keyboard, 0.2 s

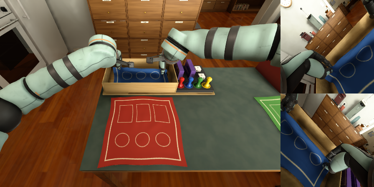R 92 353 439, 0 100 0, 0 0 100, 0, tips 10 37 102, 16 49 105, 2 50 105. L -93 342 457, 0 98 21, 0 21 -98, 0, tips 14 -38 102, 19 -47 105, 2 -44 103. Base. Head 0 28. Camera 402, 0 75 66, 100 0 0

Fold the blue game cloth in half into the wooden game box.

R> f5 w6 x1 L> f8 w5 i1
